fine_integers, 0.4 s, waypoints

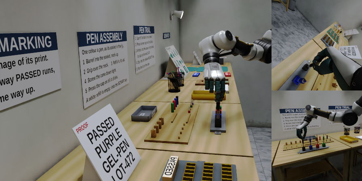R 548 -283 131, 0 0 -100, 69 73 0, 1, tips 15 39 124, 24 54 125, 6 56 126, -10 40 63, -21 39 57. Base. Camera 1478 355 394, -62 -76 -20, -77 64 -5
54798,-28262,13067,11623,29181,-51,117,1493,3870,12383,2387,5379,12522,586,5595,12554,-954,4019,6280,-2071,3883,5673,0,0,0

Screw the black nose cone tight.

54787,-28158,13141,22800,21642,-126,0,1595,4899,12048,2286,4956,12360,555,4994,12237,-944,4011,5799,-2042,3893,5294,0,2,0
